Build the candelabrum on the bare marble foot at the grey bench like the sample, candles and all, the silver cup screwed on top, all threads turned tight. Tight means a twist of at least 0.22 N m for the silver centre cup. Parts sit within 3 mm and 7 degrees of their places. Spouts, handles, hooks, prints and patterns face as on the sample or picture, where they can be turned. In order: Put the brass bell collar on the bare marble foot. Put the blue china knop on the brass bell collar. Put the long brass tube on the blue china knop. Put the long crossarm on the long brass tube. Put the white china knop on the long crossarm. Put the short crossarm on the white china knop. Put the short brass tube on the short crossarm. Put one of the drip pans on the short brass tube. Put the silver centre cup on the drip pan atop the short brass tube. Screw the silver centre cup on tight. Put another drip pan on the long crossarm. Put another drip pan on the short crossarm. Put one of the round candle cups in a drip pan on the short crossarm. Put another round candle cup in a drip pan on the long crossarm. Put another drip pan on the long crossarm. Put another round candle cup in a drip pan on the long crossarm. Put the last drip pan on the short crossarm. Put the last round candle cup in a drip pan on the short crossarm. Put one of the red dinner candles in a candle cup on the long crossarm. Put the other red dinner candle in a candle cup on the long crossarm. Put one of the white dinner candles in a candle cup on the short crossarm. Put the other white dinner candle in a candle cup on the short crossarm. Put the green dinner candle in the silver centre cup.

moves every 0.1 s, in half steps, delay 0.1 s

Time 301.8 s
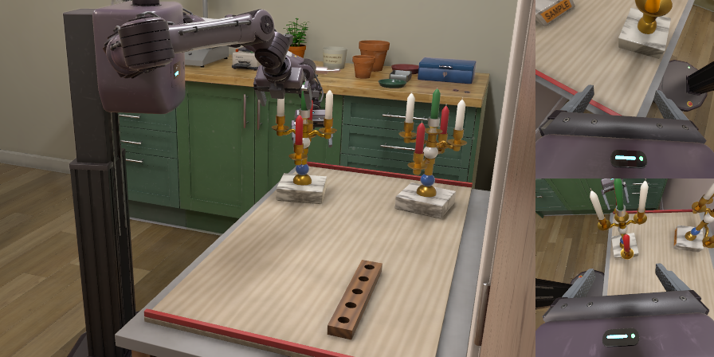C520 R514593649518574565596500473110e443541554 L541656763503573431400500496110e470564799

R497500499
hold
hold
hold
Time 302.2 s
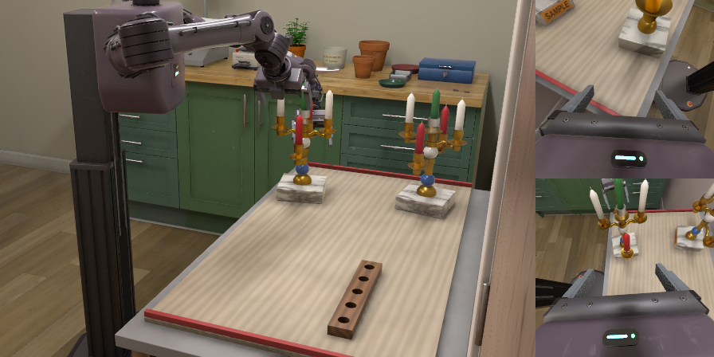C520 R514593649518574565596500473110e443541554 L541656763503573431400500496110e470564799

hold
hold
hold
hold
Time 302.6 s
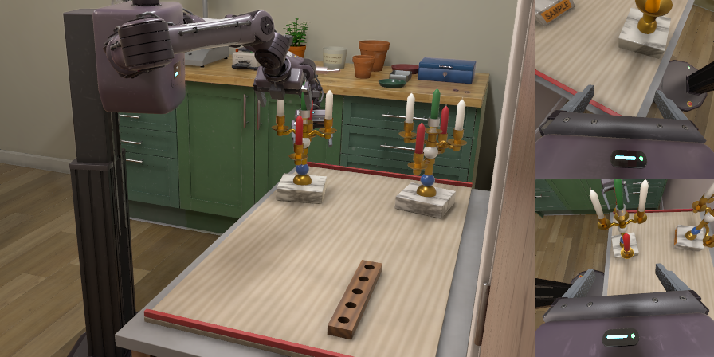C520 R514593649518574565596500473110e443541554 L541656763503572431400500496110e470564799

done
